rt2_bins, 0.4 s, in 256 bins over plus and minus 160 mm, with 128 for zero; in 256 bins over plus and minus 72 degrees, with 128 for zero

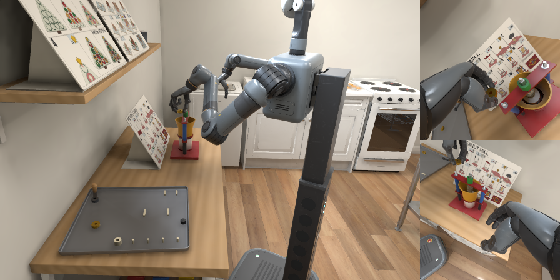R 514 -256 273, -32 13 -94, 83 51 -21, 40, tips 17 18 124, 26 75 125, 6 75 124, -15 75 121. L 579 64 267, 1 0 -100, -95 -32 -1, 21, tips 17 -26 123, 25 -64 125, 6 -64 124, -14 -43 56. Base. Camera -257 1271 739, 44 -81 -40, -87 -49 3

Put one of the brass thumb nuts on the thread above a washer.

0 128 128 128 128 128 128 149 128 128 128 128 128 128 128 128 128 128 128 128 159 55 152 128 128 140 239 128 128 128 128 128 128 128 128 128 128 128 128 128 128 128
